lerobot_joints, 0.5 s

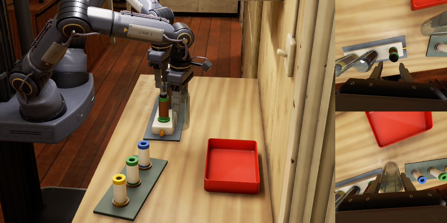R joints 10 40 24 74 -36 76 -146, 556 -221 181, -1 1 -100, -24 -97 0, 55. L joints -37 48 0 74 -17 71 29, 475 -70 189, 0 0 -100, -26 -97 0, 46. Torso joints 481. Base. Camera 700 -1549 839, -12 88 -46, 99 13 -1
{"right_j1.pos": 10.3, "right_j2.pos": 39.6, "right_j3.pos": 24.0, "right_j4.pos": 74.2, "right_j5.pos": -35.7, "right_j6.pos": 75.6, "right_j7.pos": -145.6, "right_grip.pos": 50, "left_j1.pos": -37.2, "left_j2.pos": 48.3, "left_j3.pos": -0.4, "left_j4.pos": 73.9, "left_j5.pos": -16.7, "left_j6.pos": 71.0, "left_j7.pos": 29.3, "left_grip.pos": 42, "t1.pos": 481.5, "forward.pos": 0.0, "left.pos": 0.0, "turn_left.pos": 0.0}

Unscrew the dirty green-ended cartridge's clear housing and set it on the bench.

{"right_j1.pos": 13.4, "right_j2.pos": 45.9, "right_j3.pos": 18.7, "right_j4.pos": 73.1, "right_j5.pos": -36.4, "right_j6.pos": 67.4, "right_j7.pos": -134.9, "right_grip.pos": 41, "left_j1.pos": -37.5, "left_j2.pos": 50.8, "left_j3.pos": -0.4, "left_j4.pos": 71.9, "left_j5.pos": -16.7, "left_j6.pos": 70.4, "left_j7.pos": 29.6, "left_grip.pos": 42, "t1.pos": 481.6, "forward.pos": 0.1, "left.pos": 0.0, "turn_left.pos": 0.0}
